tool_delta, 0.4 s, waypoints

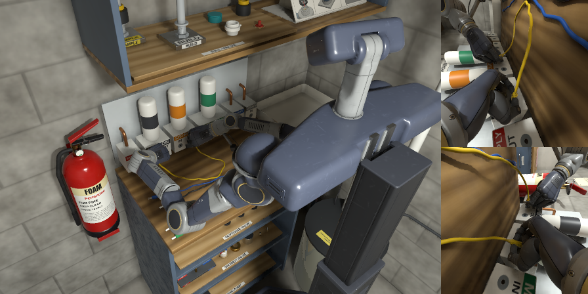R -113 967 1168, -45 68 58, -79 0 -61, 2, tips 17 34 107, 18 56 108, 6 45 62, -10 43 56, -22 42 51. L -256 968 1057, -41 69 60, -83 0 -56, 3, tips 17 -34 106, 18 -57 108, 6 -46 62, -10 -44 56, -22 -42 51. Base. Camera 1040, 1 65 76, 100 -1 0

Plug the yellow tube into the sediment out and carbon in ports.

R503499499500500500498t501507497i501494497m500501499r500500500l500500500 L498500501500500500497t499488494i503514491m500500500r500500500l500500500 B500500500
